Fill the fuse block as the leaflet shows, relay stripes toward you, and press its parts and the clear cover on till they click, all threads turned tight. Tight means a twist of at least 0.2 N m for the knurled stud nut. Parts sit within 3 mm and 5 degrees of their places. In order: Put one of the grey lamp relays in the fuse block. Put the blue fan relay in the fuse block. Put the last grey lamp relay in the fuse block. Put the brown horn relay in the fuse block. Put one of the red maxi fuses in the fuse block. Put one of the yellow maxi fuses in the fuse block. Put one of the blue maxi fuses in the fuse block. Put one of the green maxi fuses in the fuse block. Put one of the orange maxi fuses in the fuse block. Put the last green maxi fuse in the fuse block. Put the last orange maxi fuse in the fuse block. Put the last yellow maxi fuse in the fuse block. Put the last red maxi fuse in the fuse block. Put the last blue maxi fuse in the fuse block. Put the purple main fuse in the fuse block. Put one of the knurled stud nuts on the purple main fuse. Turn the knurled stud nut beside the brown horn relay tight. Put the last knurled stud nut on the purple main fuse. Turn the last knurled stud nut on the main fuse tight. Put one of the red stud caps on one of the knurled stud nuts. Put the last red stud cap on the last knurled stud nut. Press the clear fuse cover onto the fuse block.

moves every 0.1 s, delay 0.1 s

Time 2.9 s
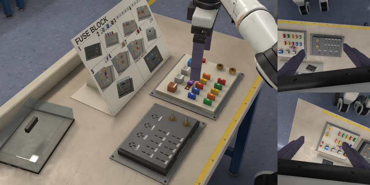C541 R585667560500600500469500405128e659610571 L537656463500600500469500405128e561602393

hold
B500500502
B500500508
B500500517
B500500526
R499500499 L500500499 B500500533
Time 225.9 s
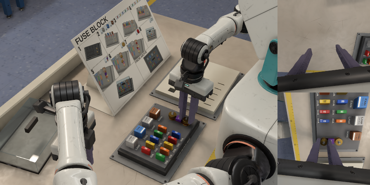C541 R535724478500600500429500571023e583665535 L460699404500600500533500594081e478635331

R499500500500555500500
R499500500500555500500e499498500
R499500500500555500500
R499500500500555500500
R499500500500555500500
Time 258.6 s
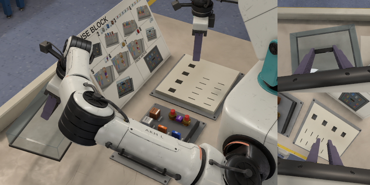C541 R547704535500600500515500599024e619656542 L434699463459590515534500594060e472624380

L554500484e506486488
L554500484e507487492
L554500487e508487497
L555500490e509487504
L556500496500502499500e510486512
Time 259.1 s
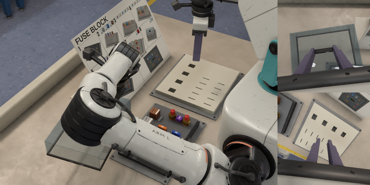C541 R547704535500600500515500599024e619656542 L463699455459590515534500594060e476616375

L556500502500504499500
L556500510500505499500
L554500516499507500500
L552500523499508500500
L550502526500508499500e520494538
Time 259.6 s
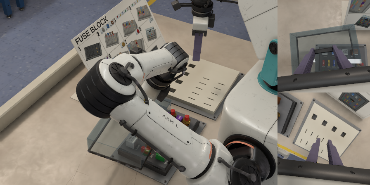C541 R547704535500600500515500599024e619656542 L492699458460590518540500591060e483609387

L542513523501507499500e518500536
L532523519501506499500e514507534
L518525511500504499500
L506521504
L501512500
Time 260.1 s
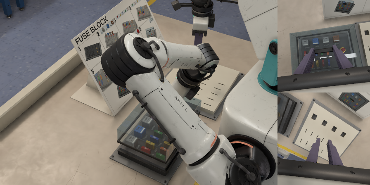C541 R547704535500600500515500599024e619656542 L512707468463590522551500586060e491610406

hold
hold
hold
L499503500
L499506500500500501500
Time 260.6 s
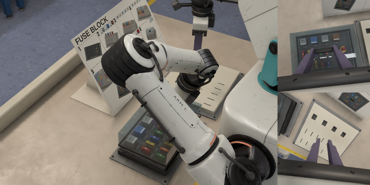C541 R547704535500600500515500599024e619656542 L512710468463590522551500586060e491612407

L499507500
L500507500
L500507500
L500507500
L499509501
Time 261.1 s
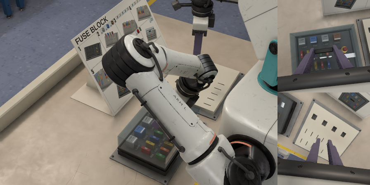C541 R547704535500600500515500599024e619656542 L512714468463590522551500586060e491614409

L498510501
L498511501
hold
L499504500
L500497500
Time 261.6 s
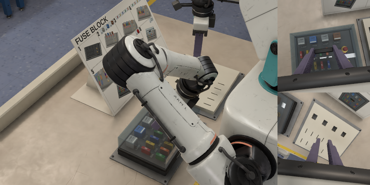C541 R547704535500600500515500599024e619656542 L512715468463590522551500586060e491615410

L500496499
hold
L500495500
hold
L500496500500500500521
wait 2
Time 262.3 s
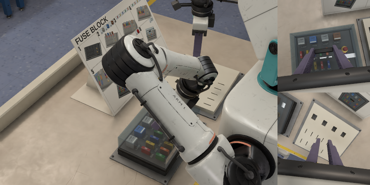C541 R547704535500600500515500599024e619656542 L512715468463590522551500586060e491614410

hold
hold
hold
L501500499
L501492499
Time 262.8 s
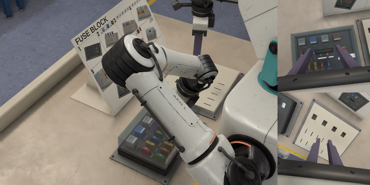C541 R547704535500600500515500599024e619656542 L512714469462590522551500586081e491614409

L499482498
L495472491e498485478
L491466481e494482465
L484472468e487487455
L478484458e483494448
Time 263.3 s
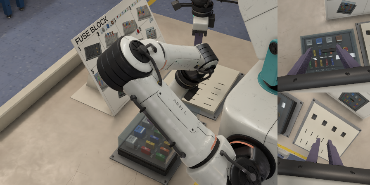C541 R547704535500600500515500599024e619656542 L509701463462590523551500586081e490608400

L476494454e483500446
L477498456e485505447
L483500466499500500500e489506459
L489501478
L494501489
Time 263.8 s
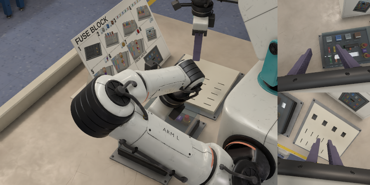C541 R547704535500600500515500599024e619656542 L498698441463590523552499586081e481609372

hold
hold
hold
hold
hold
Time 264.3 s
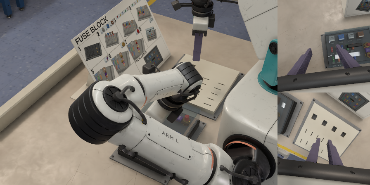C541 R547704535500600500515500599024e619656542 L497698439463590522551500586081e481609369

hold
hold
hold
hold
hold
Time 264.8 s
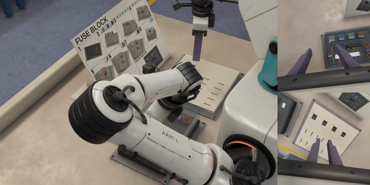C541 R547704535500600500515500599024e619656542 L497698440463590522551500586081e481609369

done
